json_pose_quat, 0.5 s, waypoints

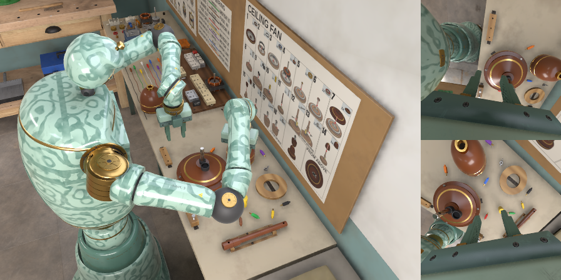R 497 -144 215, 10 8 -99, 77 -64 2, 45. L 321 17 223, -1 2 -100, 100 -3 -1, 42. Base. Camera 104 -901 1103, 25 67 -70, 93 -36 -1
{"right": {"position": [0.497, -0.144, 0.215], "rotation": [0.015, -0.904, -0.423, -0.061], "gripper": 0.045}, "left": {"position": [0.321, 0.017, 0.223], "rotation": [0.009, -0.716, -0.698, -0.005], "gripper": 0.042}, "base": [0.000, 0.000, 0.000]}

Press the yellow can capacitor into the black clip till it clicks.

{"right": {"position": [0.491, -0.197, 0.084], "rotation": [0.002, -0.962, -0.271, 0.002]}, "left": {"rotation": [0.011, -0.716, -0.698, -0.005]}}
